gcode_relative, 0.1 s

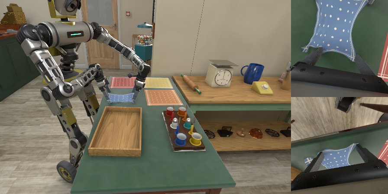R 227 106 16, 31 20 -93, -54 84 0, 103. L 383 204 15, -29 -19 -94, -54 84 0, 102. Base. Camera 909 -700 543, -38 80 -46, 89 45 4

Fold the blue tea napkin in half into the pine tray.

T1 G91 G1 X0.0 Y0.0 Z0.0 A0.0 B0.0 C0.0 S102.9
T2 G91 G1 X1.2 Y0.8 Z1.0 A0.0 B0.0 C0.0 S102.7
